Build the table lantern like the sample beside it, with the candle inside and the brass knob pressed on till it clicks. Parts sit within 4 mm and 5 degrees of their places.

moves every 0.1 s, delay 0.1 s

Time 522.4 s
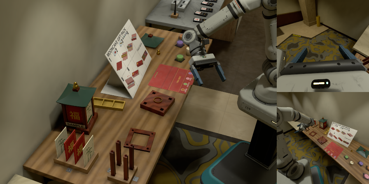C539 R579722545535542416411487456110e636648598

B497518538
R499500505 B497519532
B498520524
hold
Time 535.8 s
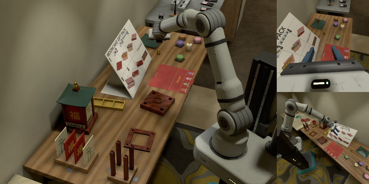C539 R516742666497567574600500504060e566660557

B500490593
B499486582
R500504504 B500487570
B503488557
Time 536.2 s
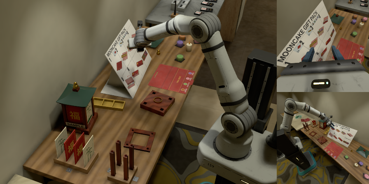C539 R492742648484567572598500522060e562660550

R501498497 B502485544
B502484529
R501503503 B503485515
R502499498 B498484507
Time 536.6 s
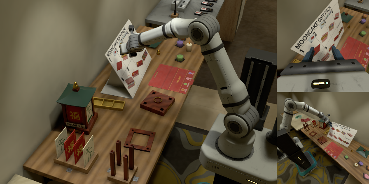C539 R482742637477567570595500531060e561660545

B489484504
B480484495
R502502502500501500500 B472486485
B465487482
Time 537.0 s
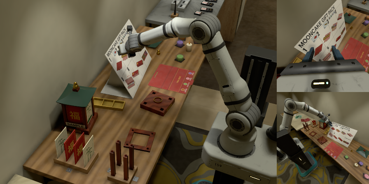C539 R482741639474567570594500535060e563660551

B460487482
B456488481
B454489481
B454489481
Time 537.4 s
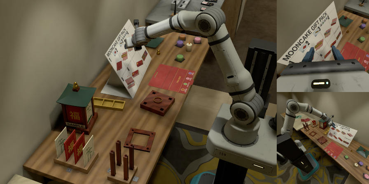C539 R490741656474567570594500534060e571660568

B455490481
R500501500 B457491480
B462491480
B468492480
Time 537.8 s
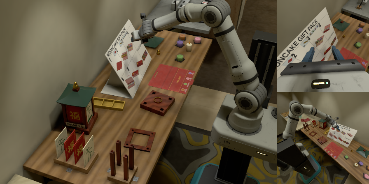C539 R497741671474567570594500534060e578660581

B475492480
B483492480
B492492480
B501492476
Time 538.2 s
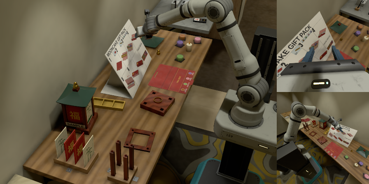C539 R503741682475567570594500533060e583660593

B510493471
B518493463
B526494454
R500501499 B533496447
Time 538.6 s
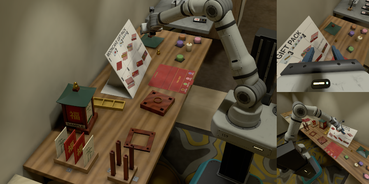C539 R511741691483567572597500522060e581660593

R500501499 B537497438
B539498425
R501501501 B540498415
R501501501 B539498409
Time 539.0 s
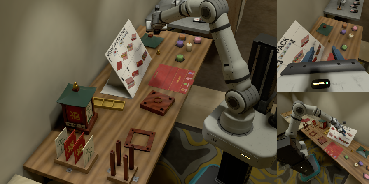C539 R522741696495567574600500507060e575660588

B536499410
B531499414
B527498422
B519499441
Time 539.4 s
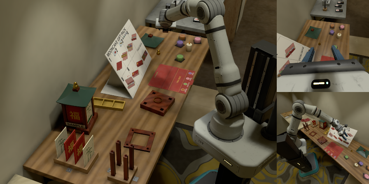C539 R539741702509567574599500488060e571660586

R500501500 B510500459
R501501500
hold
R498502499
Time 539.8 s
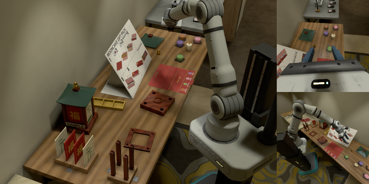C539 R546741704513567573598500482060e572660586

hold
hold
hold
hold
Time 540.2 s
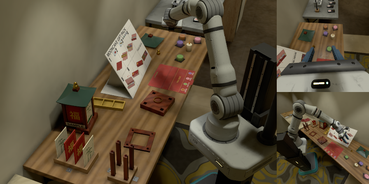C539 R546741704513567573598500482060e572660586

R504498505 B500500500
R508496511500501500500
R515506519500502500500
R520520525500503500500
